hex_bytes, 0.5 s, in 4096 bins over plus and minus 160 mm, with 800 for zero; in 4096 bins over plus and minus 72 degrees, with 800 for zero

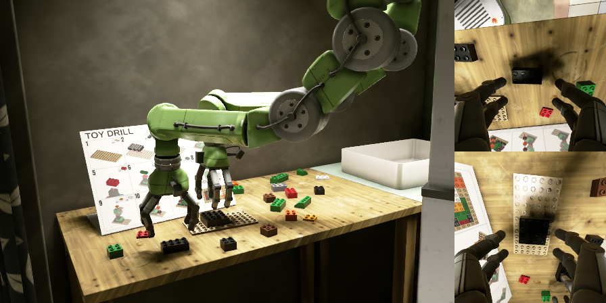R -54 353 1093, -7 100 -4, 47 0 -89, 80, tips 19 -48 146, 18 48 147, -18 48 147, -18 -48 147. L -152 366 938, -5 99 11, -94 -1 -35, 80, tips 18 48 147, 18 -47 146, -18 -47 146, -18 48 146. Base. Camera 427, -1 20 98, 100 4 0

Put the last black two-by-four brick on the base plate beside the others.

D137EE7997E583B5F35D98008008008008008008008008008008008007B97BF8198008008005D3800800800800800800800800800800800800800800800
